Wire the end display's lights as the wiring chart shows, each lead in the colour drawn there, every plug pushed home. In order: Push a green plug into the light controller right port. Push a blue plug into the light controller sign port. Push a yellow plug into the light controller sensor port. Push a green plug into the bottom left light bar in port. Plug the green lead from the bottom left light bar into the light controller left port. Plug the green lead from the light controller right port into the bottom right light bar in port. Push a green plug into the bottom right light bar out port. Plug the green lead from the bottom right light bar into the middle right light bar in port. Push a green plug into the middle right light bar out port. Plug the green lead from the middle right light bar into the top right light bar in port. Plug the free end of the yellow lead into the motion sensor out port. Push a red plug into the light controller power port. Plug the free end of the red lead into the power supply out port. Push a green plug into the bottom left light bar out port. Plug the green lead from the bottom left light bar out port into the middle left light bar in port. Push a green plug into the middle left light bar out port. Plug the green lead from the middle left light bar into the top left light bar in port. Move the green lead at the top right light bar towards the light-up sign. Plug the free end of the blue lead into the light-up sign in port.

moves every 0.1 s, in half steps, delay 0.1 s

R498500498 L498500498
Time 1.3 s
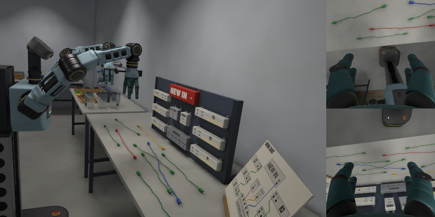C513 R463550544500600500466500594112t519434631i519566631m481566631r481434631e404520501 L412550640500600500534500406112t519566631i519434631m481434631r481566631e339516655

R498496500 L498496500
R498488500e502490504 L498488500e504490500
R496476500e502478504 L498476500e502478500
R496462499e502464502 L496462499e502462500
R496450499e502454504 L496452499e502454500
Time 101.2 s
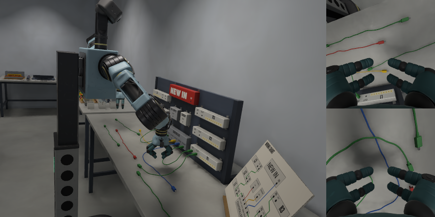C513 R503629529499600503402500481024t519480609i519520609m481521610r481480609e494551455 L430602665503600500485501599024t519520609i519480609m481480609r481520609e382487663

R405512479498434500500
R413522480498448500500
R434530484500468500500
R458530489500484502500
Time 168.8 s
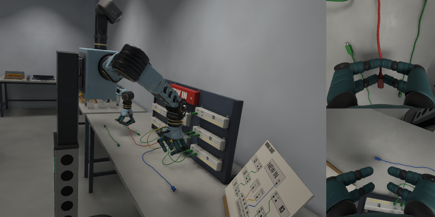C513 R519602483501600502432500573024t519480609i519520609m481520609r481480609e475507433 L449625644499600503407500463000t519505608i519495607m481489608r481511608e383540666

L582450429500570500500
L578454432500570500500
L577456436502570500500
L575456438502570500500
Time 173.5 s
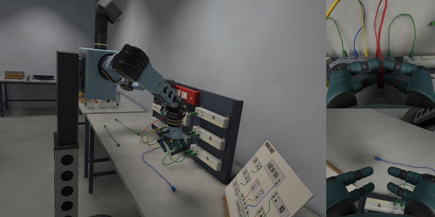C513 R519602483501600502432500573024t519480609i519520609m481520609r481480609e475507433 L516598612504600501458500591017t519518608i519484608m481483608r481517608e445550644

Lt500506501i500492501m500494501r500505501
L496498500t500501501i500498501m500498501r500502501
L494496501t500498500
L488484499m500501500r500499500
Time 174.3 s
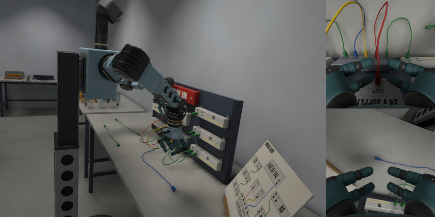C513 R519602483501600502432500573024t519480609i519520609m481520609r481480609e475506433 L509593613504600501454500589024t519520609i519480609m481480609r481520609e440550649

L388528558500466502500
L389550566500460502500
L391556568500456502500e387502548
L391554568500452502500
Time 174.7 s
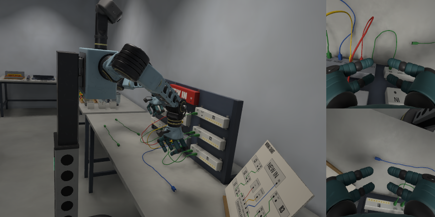C513 R519602483501600502432500573024t519480609i519520609m481520609r481480609e475506433 L491600623504600502436500577024t519520609i519480609m481480609r481520609e422552658

L389548568500450502500
L387542566500448502500
L387536566500448502500
L389534564500446502500
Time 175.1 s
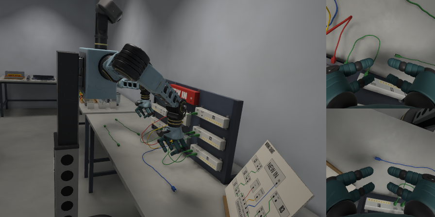C513 R519602483501600502432500573024t519480609i519520609m481520609r481480609e475506433 L473607634502600503416500555024t519520609i519480609m481480609r481520609e402548665

L391532564498446502500
L391534564498446502500
L393534566500446500500
L393538568500446500500
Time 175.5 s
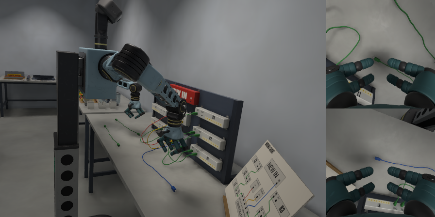C513 R519602483501600502432500573024t519480609i519520609m481520609r481480609e475506433 L455613645501600503403500526024t519520609i519480609m481480609r481520609e385536668

L393540568500448500500
L391540568500448502500
L392540570500450502500
L390538572500450500500
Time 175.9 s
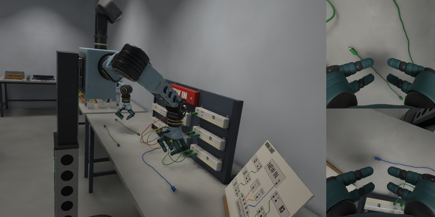C513 R519602483501600502432500573024t519480609i519520609m481520609r481480609e475507433 L435621659499600503400500492024t519520609i519480609m481480609r481520609e376521668

L388536570500452500500
L384534571500456500500
L382532571500458500500
L383534567500466500500
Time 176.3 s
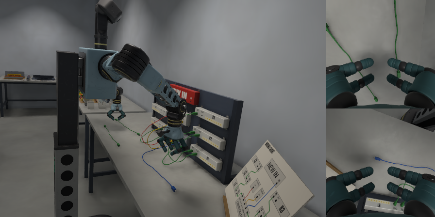C513 R519602484501600502432500573024t519480609i519520609m481520609r481480609e475507433 L418626669499600502405500469024t519520609i519480609m481480609r481520609e373510666

L391538562500472500500
L417540546500482502500
L443538531
L471526514
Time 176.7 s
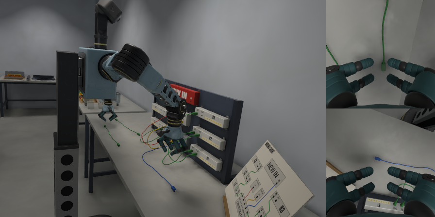C513 R518602484502600502432500573024t519480609i519520609m481520609r481480609e475506433 L403633678498600502410499457024t519520609i519480609m481480609r481520609e373509666

L487514506502500500500
hold
hold
hold
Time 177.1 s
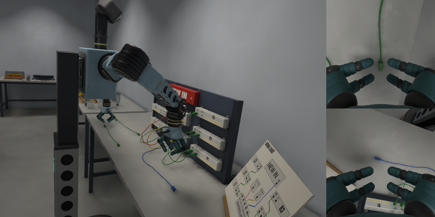C513 R519602484501600502432500573024t519480609i519520609m481520609r481480609e475506433 L402635679499600503410500457024t519520609i519480609m481480609r481520609e373510666

L500498498
hold
L500508498
L500522498
L500538498
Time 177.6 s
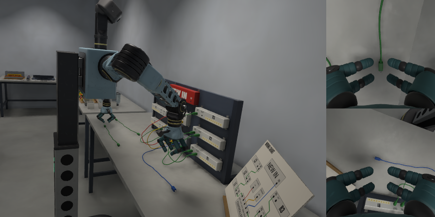C513 R518602484501600502432500573024t519480609i519520609m481520609r481480609e475507433 L402636679498600503410500457024t519520609i519480609m481480609r481520609e373512666

L500548498500498500500
L500550498
L500544498
L500532498500500500500
